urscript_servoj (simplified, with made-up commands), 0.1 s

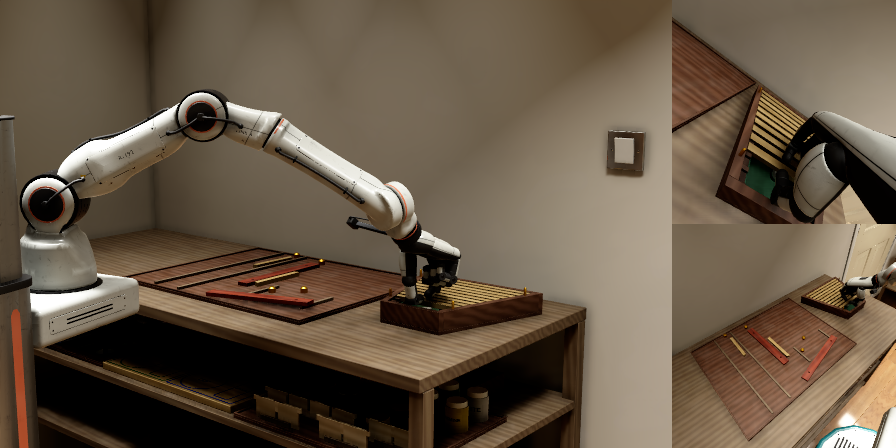R joints 63 55 67 42 48 -100, 532 -623 865, 12 -2 -99, 97 -23 12, 6, tips 24 48 154, 25 86 156, 9 64 89, -14 61 79, -31 60 72. Torso joints 530. Base. Camera -1377 -1425 1414, 87 47 -18, 47 -88 0
servoj([1.1023, 0.9545, 1.1731, 0.7382, 0.8314, -1.7414])
rq_move(244)
set_thumb([0.024, 0.048, 0.154])
set_index([0.025, 0.086, 0.156])
set_middle([0.009, 0.064, 0.089])
set_ring([-0.014, 0.061, 0.079])
set_little([-0.031, 0.060, 0.072])
set_torso([0.530])
set_base([0.000, 0.000, 0.0000])

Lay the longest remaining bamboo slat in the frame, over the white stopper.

servoj([1.1023, 0.9518, 1.1736, 0.7374, 0.8328, -1.7402])
rq_move(241)
set_thumb([0.025, 0.047, 0.154])
set_base([0.000, 0.000, -0.0001])
